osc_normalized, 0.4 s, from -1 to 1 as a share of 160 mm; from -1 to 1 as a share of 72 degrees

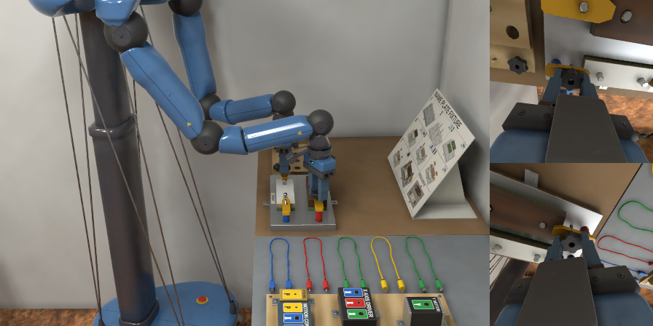R 577 -94 95, 0 0 -100, 70 -71 0, 35. L 435 81 81, 0 0 -100, 20 -98 0, 35. Base. Camera 830 -1653 964, -26 86 -44, 96 28 -3

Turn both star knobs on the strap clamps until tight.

[-0.002, -0.001, 0.004, -0.001, -0.001, -0.623, 0.47, 0.000, 0.001, -0.002, 0.003, 0.001, -0.631, 0.47, 0.000, 0.000, 0.000]
